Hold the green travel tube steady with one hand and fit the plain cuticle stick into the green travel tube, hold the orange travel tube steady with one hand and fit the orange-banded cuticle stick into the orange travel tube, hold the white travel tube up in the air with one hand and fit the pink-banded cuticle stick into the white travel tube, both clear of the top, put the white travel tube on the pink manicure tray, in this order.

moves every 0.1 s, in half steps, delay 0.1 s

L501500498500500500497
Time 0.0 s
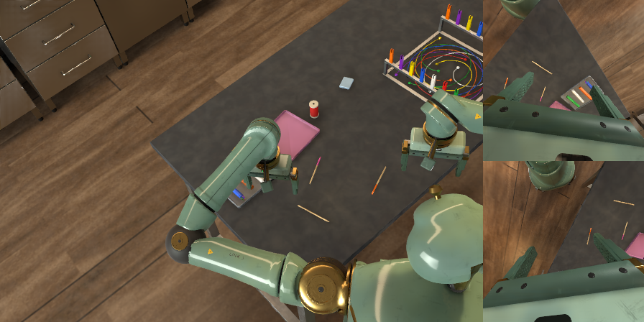C554 R568776427499600500403499524110e633729395 L473793435500600500403500524110e426761383

R497506497496506501500 L498504506500496500500
R494516494490514503490 L497512516500492500490
R485534493483530507500 L497528535500482500500
R476554490472548514490 L493544557500470500487
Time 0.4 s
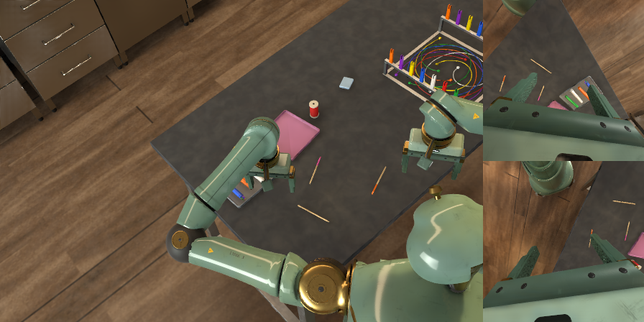C554 R567779427497600495405499532100e632730396 L472795437500600500402500519097e426761384

R466572488463562521500 L489558576500460500500
R458584488460572531490 L486568590502452501487
R451588490462578538500 L487574595502448501500
R450588491466582543490 L489574595502448501487
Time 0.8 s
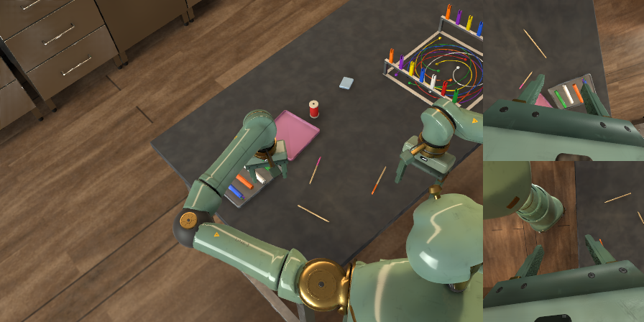C554 R558796425472593475432499573080e635749402 L470809455500600499401500487071e430760392

R449586495474582550500 L486574597504448501500
R451586500484582554492 L484574598504448499491
R456578504491576552500 L486570590504452499500
R462566506498568548500e533642427 L487562580504458501497
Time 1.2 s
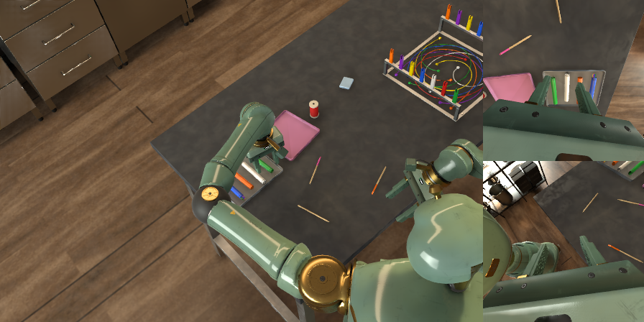C554 R548815425429570491488500599062e649783398 L467826476500600498414500450049e440762407

R471548505502552539500 L489546562504468501500
R482528502504534527500 L493530540504478501500e535510533
R492514499504520514500 L497514522504488501500e520498515
R498504499502508505497 Le506500506
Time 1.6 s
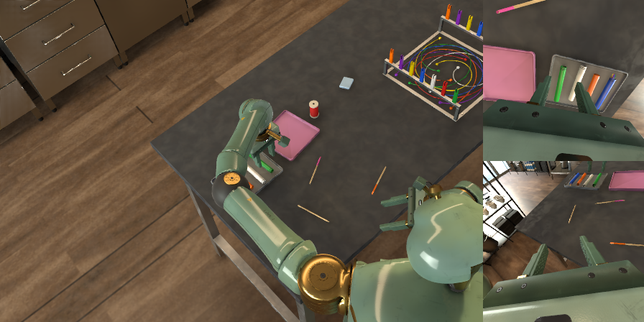C554 R542825426416551518522501598062e653807385 L465835488500600499426499432046e450765417

hold
L500500500
hold
hold
hold
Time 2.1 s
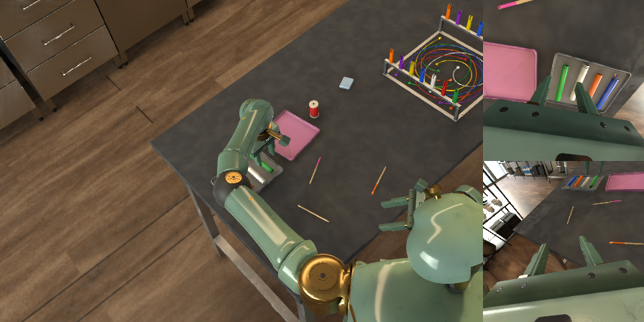C554 R542825426416550520523500597059e653809383 L465835488500600500427500432046e451765418

hold
L501506498500500500492
L501514498500500500477
L501524496
L501534496
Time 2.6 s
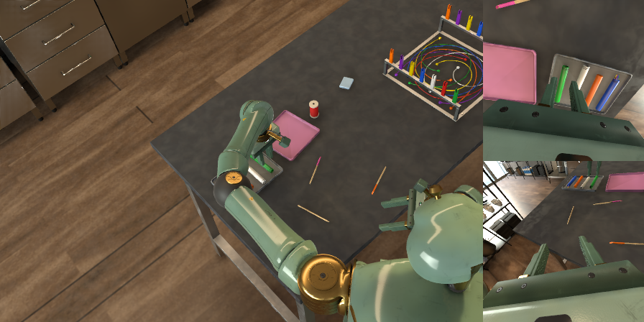C554 R542825426416550520523500597059e653809383 L465837488500600500427500432023e451766418

L501540498
L501540498
L503530499
L500516500501500498497
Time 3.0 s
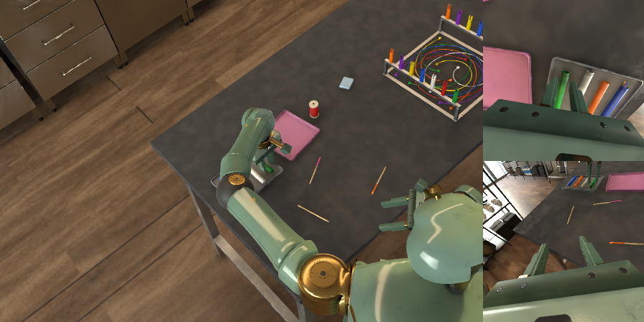C554 R542825426416550520523500597059e653809383 L465845488500600500427500432023e452770419

L498506499
hold
hold
hold
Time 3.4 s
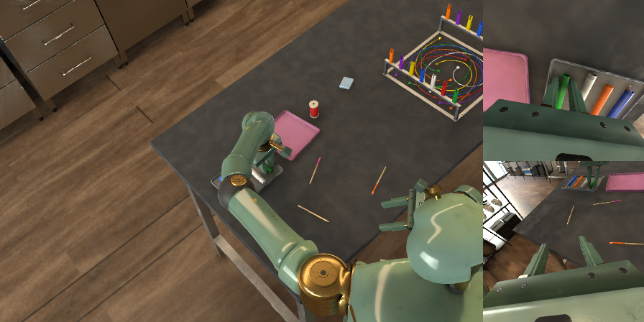C554 R542825426416550520523500597059e653809383 L465848488500600500427500432020e453771419

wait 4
L501496498
hold
hold
hold
L500500500500498500480
hold
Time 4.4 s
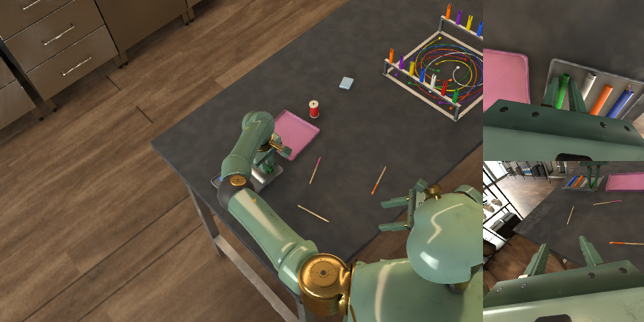C554 R542825426416550520523500597059e653809383 L465848488500600500427500432020e453771419

hold
hold
L501492498
L501480498
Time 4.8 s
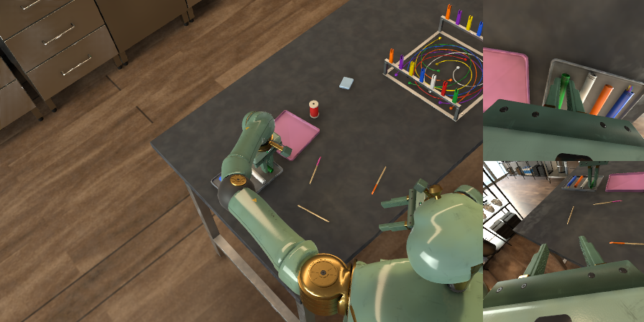C554 R542825426416550520523500597059e653809383 L465848488500600500427500431014e453771419

L506458496500506500500
L517432489500518500500
L536420476500538500500
L555422462497560501500
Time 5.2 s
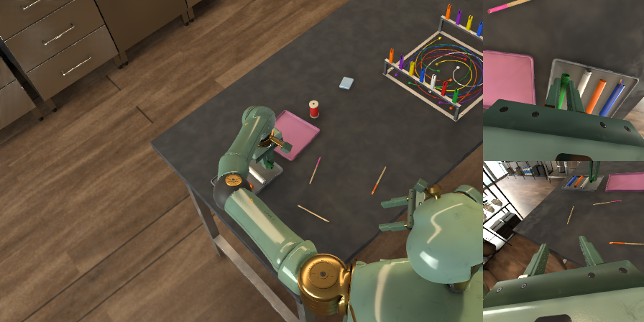C554 R542825426416550520523500597059e653809383 L467839487500600501423501436014e450767417

L571438446497580501500e482470483
L583462435498596499500
L588484427498604499500
L586496421498606499500
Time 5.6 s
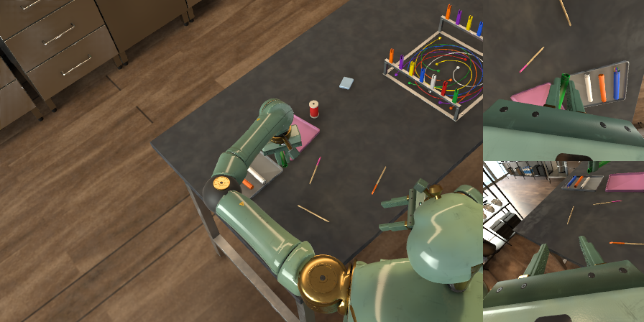C554 R542825426416550520523500597059e653808383 L481825476500600501401500488014e445762413

L583500418498608499500
L582498416498608499500
L578500413498606499500
L573500409498606499500
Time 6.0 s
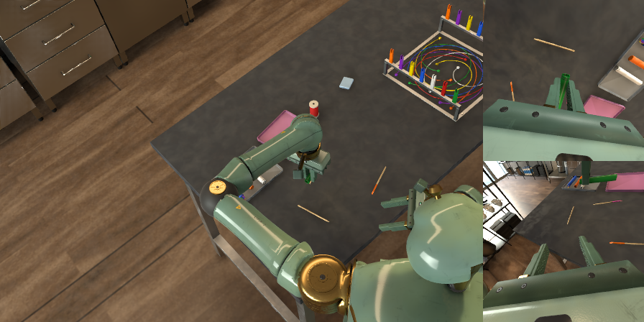C554 R542825426416550520523500597059e653808383 L500825459500600501423499564014e444763411

L570500407497604501500e513500513
L564500410497600501500e521498520
R501500498 L563500420498584499500
L562500435498562499500
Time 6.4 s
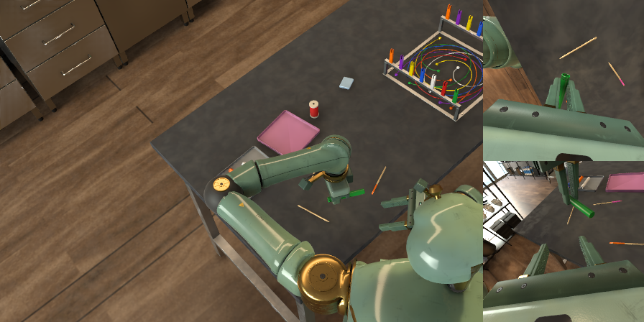C554 R542825426416550520523500597059e653808383 L515825440499600501491499600014e447763414

L553500455498540499500
L539500473498518499500
L523500489
hold
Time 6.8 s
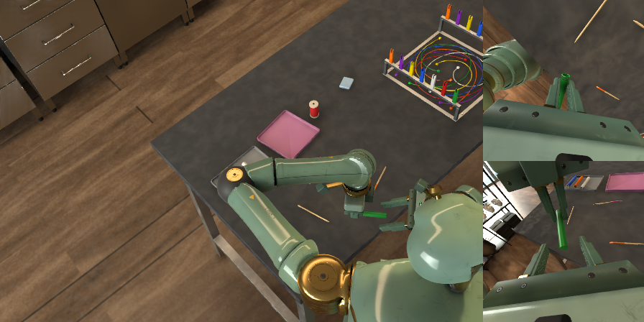C554 R543825426416550520523500597059e653809383 L526825429499600500523500597014e454763420

hold
hold
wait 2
R503498499500500500485
R505496498500500500469
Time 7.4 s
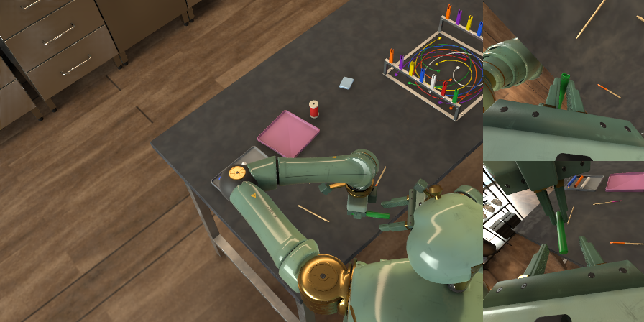C554 R542825426416550520523500597059e653809383 L527825429500600500523500597014e455764421

R505496498
R505496498500500500472
hold
L501500498500502500500
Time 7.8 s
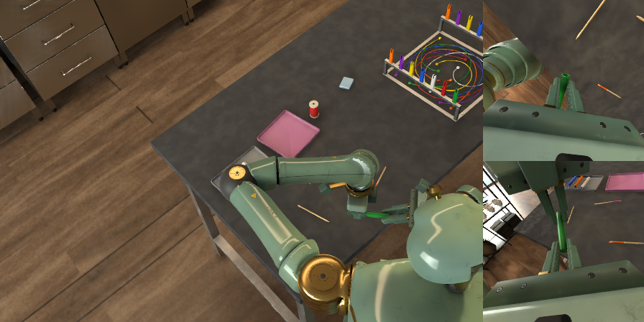C554 R543825426416550520523500597014e654808383 L527825429500600500523500597014e455763421

hold
L500500500500500500522
hold
hold
L499498497
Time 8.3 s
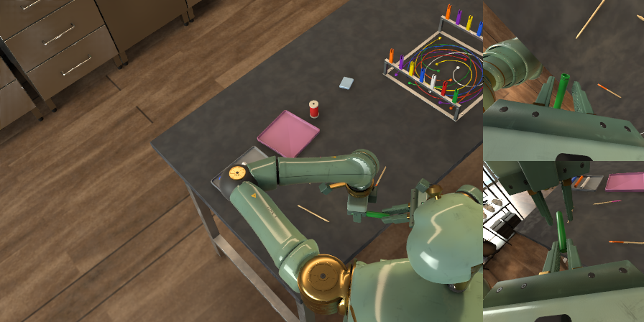C554 R544824426416550520523500597014e654808383 L527825429500600500523500597036e455764421

L496498499
L484498505500502500500
L464500513500504500500
L433500530500512500500
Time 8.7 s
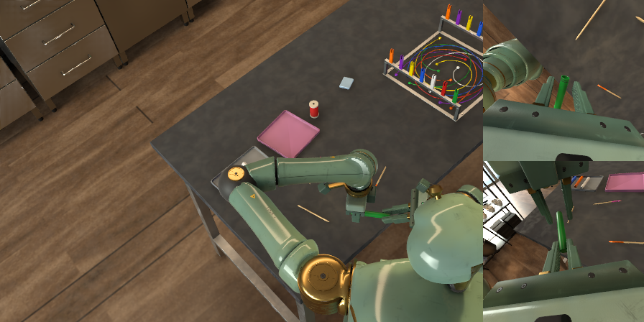C554 R544825426416550520523500597014e654808383 L526825430500600500523500597036e454764420

L408500547500520500503
L399500561502532501500
L402504566502540501500
L413514557502538501500
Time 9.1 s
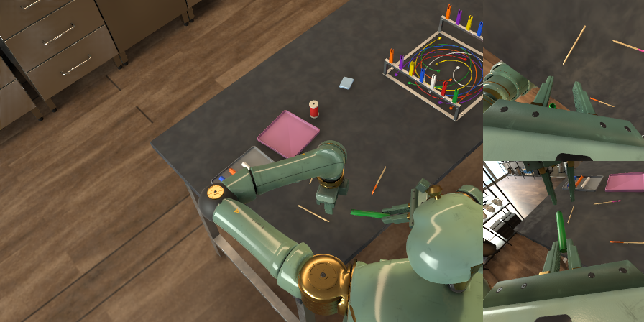C554 R544824425416550520523500597014e654808383 L508825439500600500538500592039e441766409

L428526543502532501500
L455538527502520501500
L478544514502510501500
L494536504
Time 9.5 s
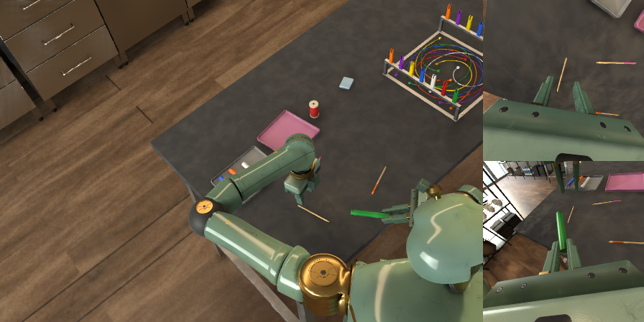C554 R544825425416550520523500597014e654808383 L492831449501600500559500581039e436769402

L500522500
hold
hold
L500500500
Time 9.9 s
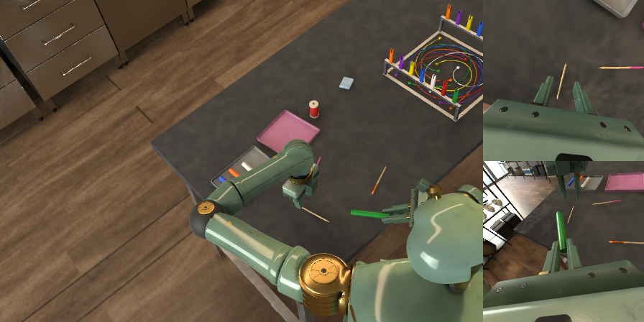C554 R544825426416550520523500597014e654808383 L491836450500600500560500580039e436771402

L500500500
hold
hold
L494504504500500500495
L486514510500500500483
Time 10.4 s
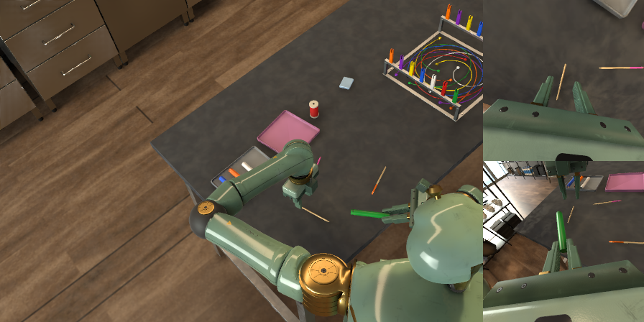C554 R544825425416550520523500597014e654808383 L491837450500600500560500580039e436771402

L478528516
L475538517
L483542513
L492542506
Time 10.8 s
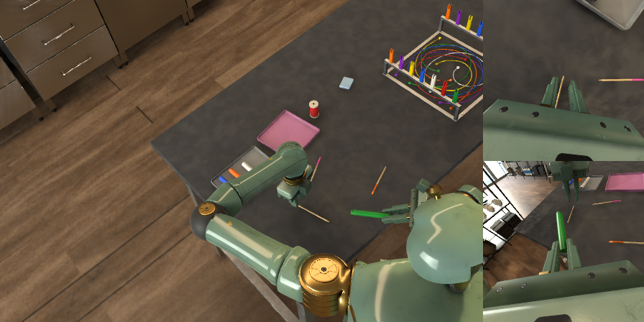C554 R544825426416550520523500597014e654808383 L486844453500600500560500580022e436773402

L498530499
L501518498500500500497
L500508500500500500497
hold
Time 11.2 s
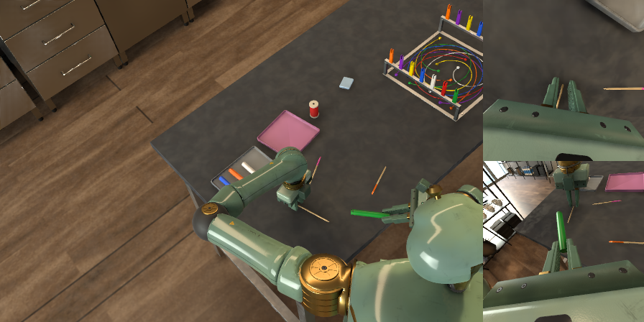C554 R544824425416550520523500597014e654808383 L486850454500600500560500580019e437775403

hold
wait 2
L498500499500500500481
hold
hold
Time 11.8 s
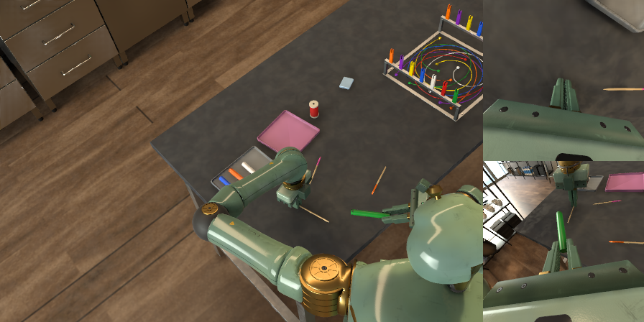C554 R544825425416550520523500597014e654808383 L486850454500600500560500580003e437775403

hold
L500494500
L500482500
L503458492500494500500
L508430477500486500500
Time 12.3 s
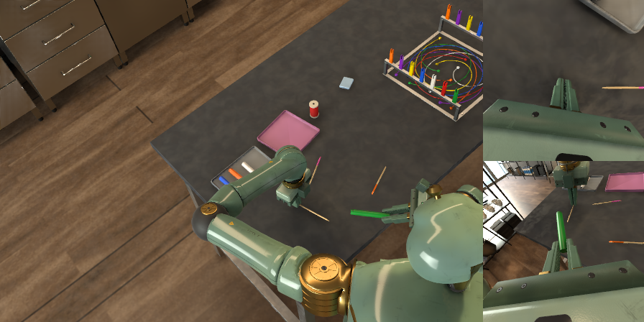C554 R544825426416550520523500597014e654808383 L486847454500600500559500581003e437775403

L515414456500472500500
L522412436498454499500
L523428434497452501500
L517452449497464501500
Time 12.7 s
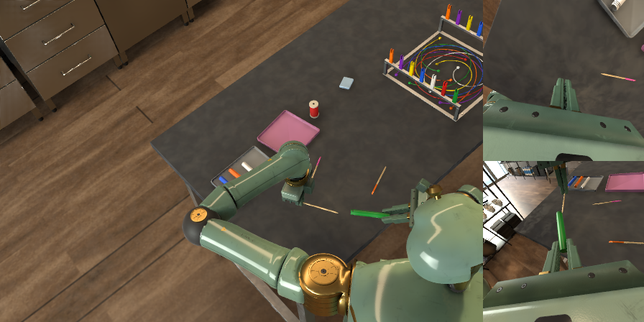C554 R544824425416550520523500597014e654808383 L489829443501600501537499593003e433769397

L511476468496478499500
hold
L501498496500498500500
L501498498
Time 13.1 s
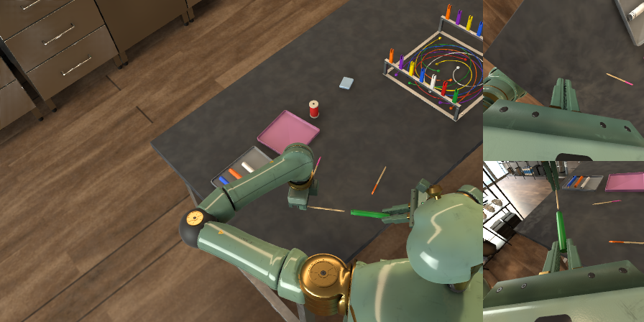C554 R544825426416550520523500597014e654808383 L491824438501600499524500597003e432767395

hold
L500498500
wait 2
L503500499
L505500498500498500500
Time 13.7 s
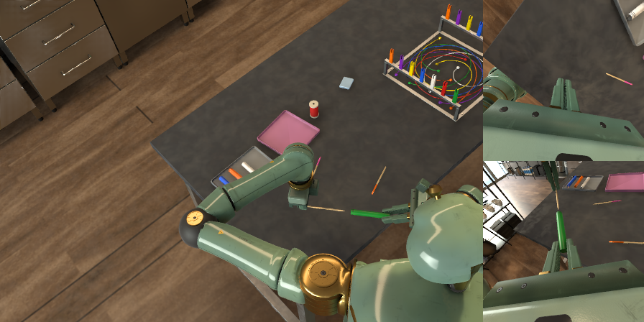C554 R544825426416550520523500597014e654808383 L491824438501600500523500597003e432767395

L515500494e507490511
L526498492e509492516
L540498488
L549500485
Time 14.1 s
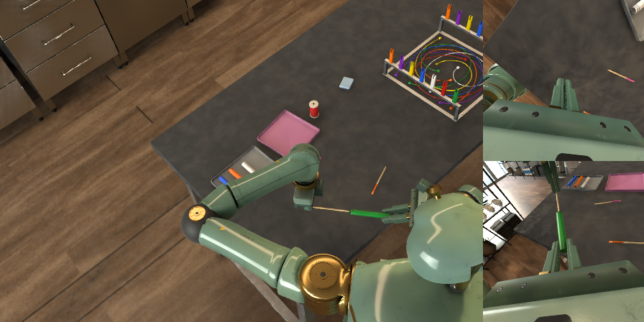C554 R544824426416550520523500597014e654808383 L496824437500600500523500597003e433766397

L555500487
L557500488
L556498485
L556498485
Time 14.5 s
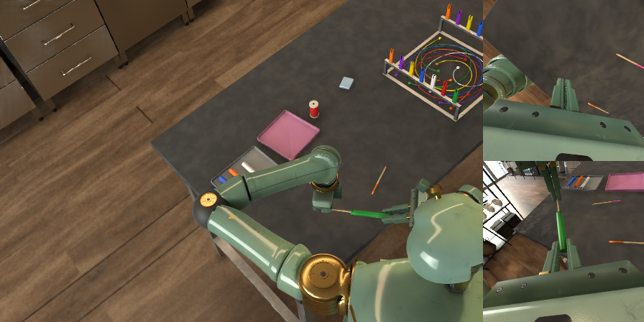C554 R544825426416550520523500597014e654808383 L508824434500600500523500597003e439766406

L551500488
L542500489
L530498491
L519498494
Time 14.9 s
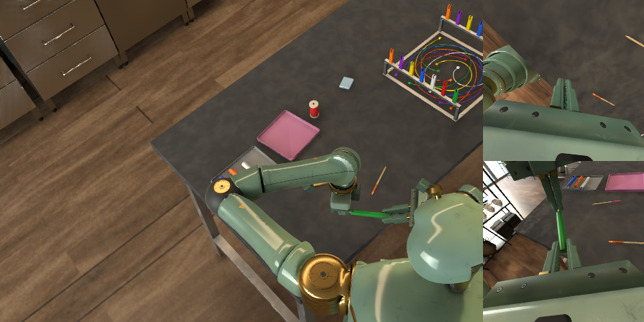C554 R544825426416550520523500597014e654808383 L518824431500600500523500597003e446766414

hold
hold
hold
L501500498500500500533
hold
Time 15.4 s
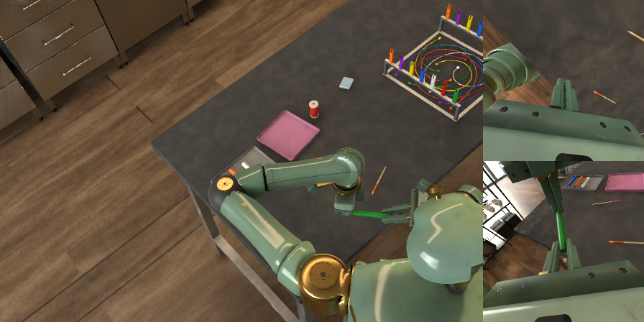C554 R544825426416550520523500597014e654808382 L520824431500600500523500597003e448766415

hold
L500498500
L507500498
L521502494
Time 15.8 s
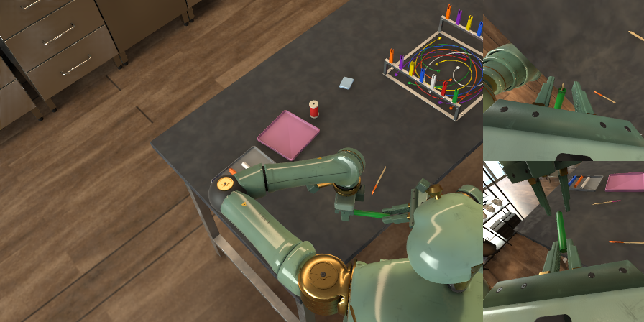C554 R544825426416550520523500597014e654808383 L520824431500600500523500597036e448766415

L530502493
L532502492499502502500
L523502493500502500464
L510500495
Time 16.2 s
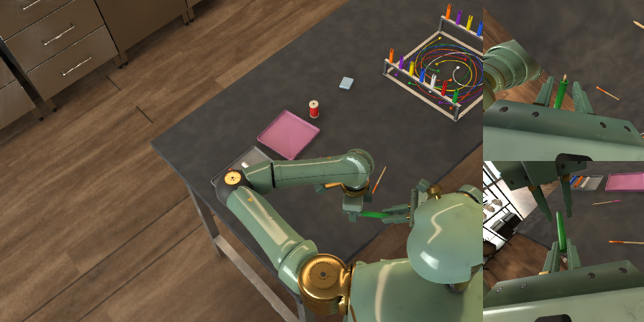C554 R544825426416550520523500597014e654808383 L526825429500600500523500597036e454766420

hold
L501498498
R500500500500500500540
R500500500500500500540
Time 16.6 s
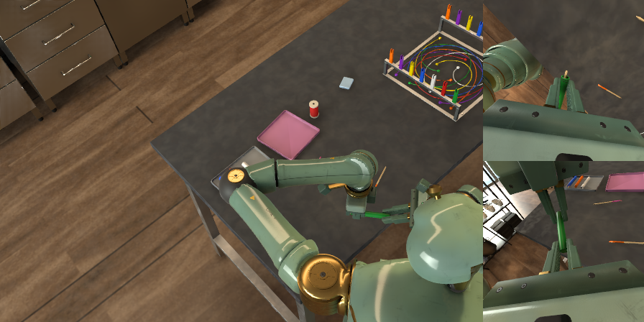C554 R544824425416550520523500597014e654808383 L527825429500600500523500597014e455766420

R500500500502500501540 L501498498500500500500
R500498500502500501513
L500500500
hold
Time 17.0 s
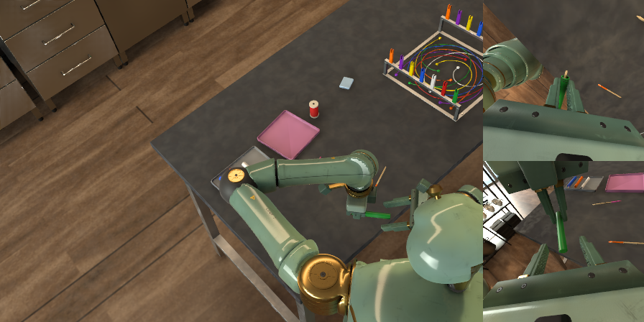C554 R544825426416550520523500597060e654808382 L527825429500600500523500597014e455766420

L490500505500496500500
L471498511500492500500
L450498528500476500500
L435500550500454500500
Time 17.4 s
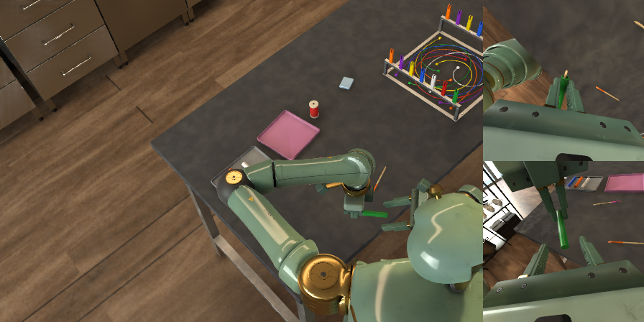C554 R544824426416550520523500597060e654808382 L524825430500600500520500598014e452766419

L428500568500432500500
L431500580499412502500
L432500587501398503500
L432500589501394503500
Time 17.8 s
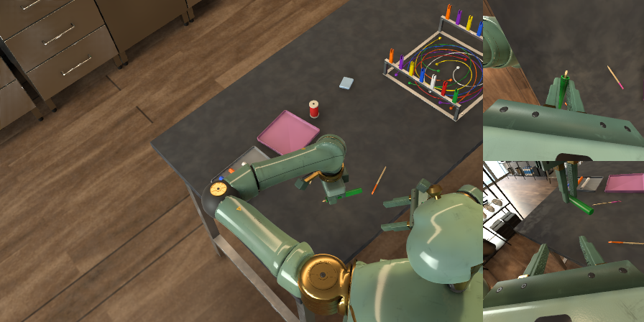C554 R544824426416550520523500597060e654808382 L509825445500600499471501596014e444765412

L427498585502392501500
L425498584502392501500e500486500
L422500581501392503500
L420502580501392503500
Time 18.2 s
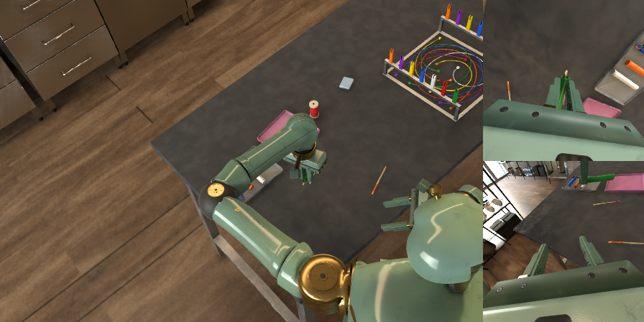C554 R544824426416550520523500597060e654808382 L493825463501600499410501544014e443763411

L419512576502394501500
L419528572502398501500
L426546562501410503500
L441562548501428503500
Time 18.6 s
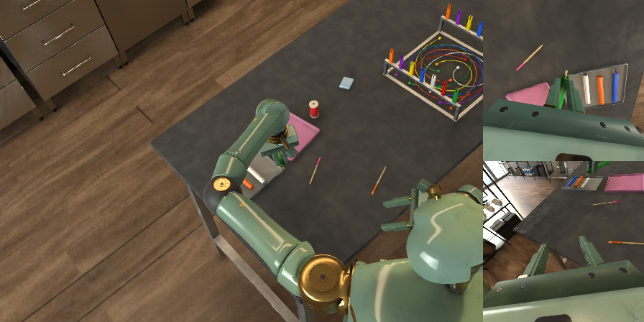C554 R544824426416550520523500597060e654808383 L475828480501600499406500465014e447764414

L462568531503452503500
L480564514504476501500
L492552504502492501500
L500534500
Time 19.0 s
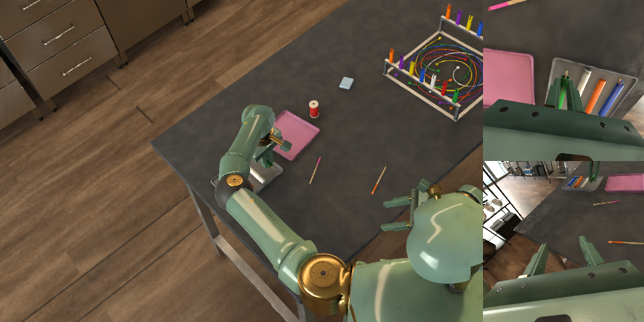C554 R544824426416550520523500597060e654808383 L465842487500600499426500432014e452770418

L502518501
hold
hold
hold
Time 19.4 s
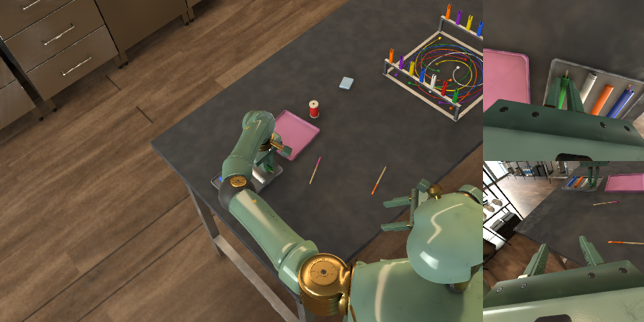C554 R544824426416550520523500597060e654808383 L465848488500600499427500432014e453773419

L501498498500500500510
L501498498500500500509
hold
hold
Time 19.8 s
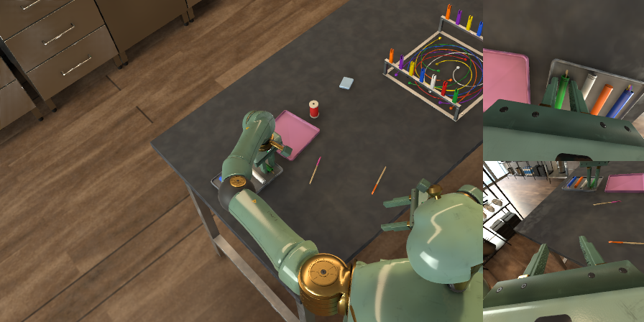C554 R544824426416550520523500597060e654808383 L465847488500600499427500432023e453772419

L500494500
L500482500
L499464497500504500500
L497446497500516500500e491474497
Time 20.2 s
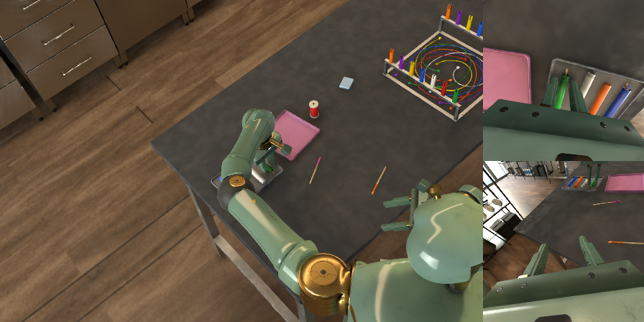C554 R544824426416550520523500597060e654808383 L465845488500600499426500432023e453772419

L493446496498536499503e493474496
L487462494494558498500
L480480489492578497500
L479492488492592497500
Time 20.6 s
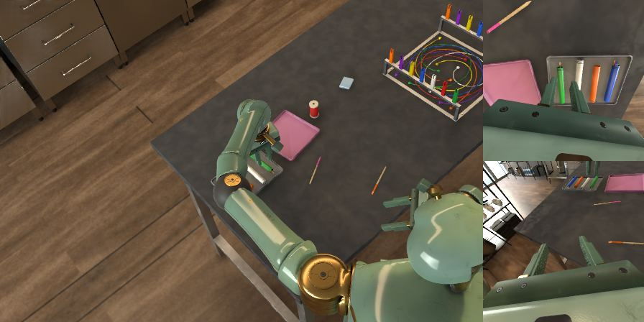C554 R544824426416550520523500597060e654808382 L463835487501600497408500461026e451767417

L477498488492598499505
L475498487491602501500
L474498489490602503503
L472498490492602504500
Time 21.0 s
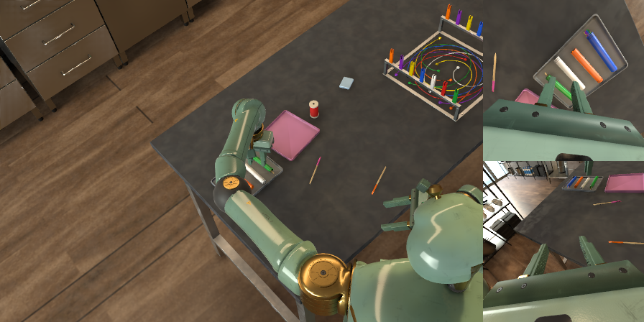C554 R544824426416550520523500597060e654808382 L458835484497600491406500535034e451769417

L474500489494602506503e487500489
L473498491496602507500e482496485
L473498493496602507503
L473498493497602509500
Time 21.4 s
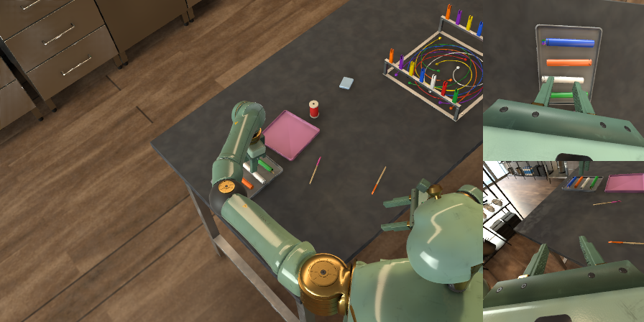C554 R544824426416550520523500597060e654808382 L452835482486599493459500591040e448770415

L473498493499602510503
L477498494501602509500
L479498495502596507500
L482498496504586506500
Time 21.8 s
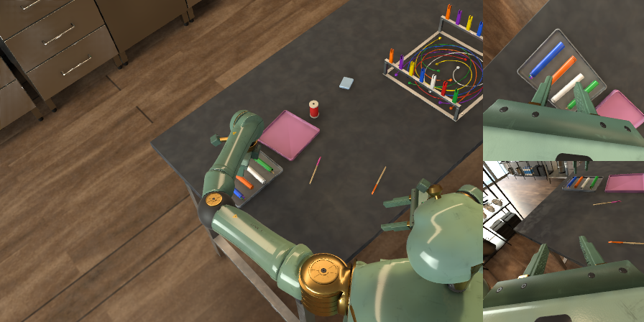C554 R544824426416550520523500597060e654808382 L446835481479598507534500594043e441771408

L486500497505568504503
L491500497501544503500
L496498499501524503500
hold
